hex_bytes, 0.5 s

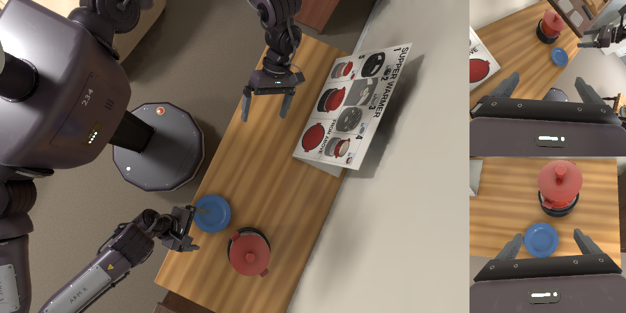R -101 909 -144, 55 82 -17, -29 0 -96, 100. L 85 787 184, -14 68 -72, -92 -36 -16, 110. Camera 1099, 0 100 9, 100 0 0

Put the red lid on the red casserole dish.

done
